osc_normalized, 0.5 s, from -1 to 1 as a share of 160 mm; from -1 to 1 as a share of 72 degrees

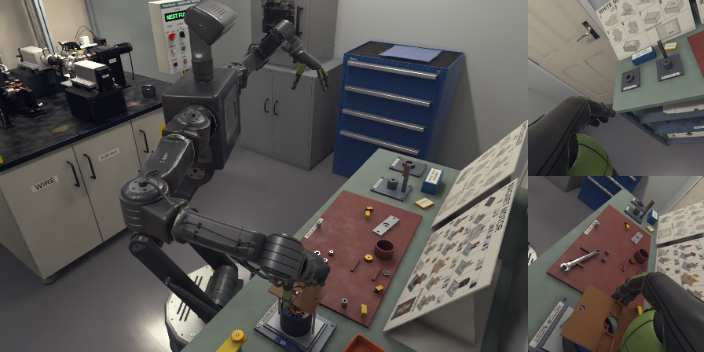R 359 -527 138, -4 3 -100, 47 88 1, 69, tips 14 4 125, 23 87 126, 6 88 125, -10 43 56, -22 42 51. L 333 301 306, 0 0 -100, -100 0 0, 96, tips 15 12 123, 21 -106 124, 4 -106 125, -13 -107 122, -28 -104 102. Base. Camera 376 -1083 775, -13 84 -53, 99 15 -1

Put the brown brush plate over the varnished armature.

[-0.006, 0.006, -0.055, 0.001, 0.013, -0.004, -0.14, 0.000, 0.000, 0.000, 0.000, 0.000, 0.000, 0.000, 0.000, 0.000, 0.000, 0.000, 0.000, 0.000, 0.000, 0.000, 0.000, 0.000, 0.000, 0.000, 0.000, 0.000, -1.00, 0.000, 0.000, 0.000, 0.000, 0.000, 0.000, 0.000, 0.000, 0.000, 0.000, 0.000, 0.000, 0.000, 0.000, 0.000, 0.000, 0.000, 0.000]
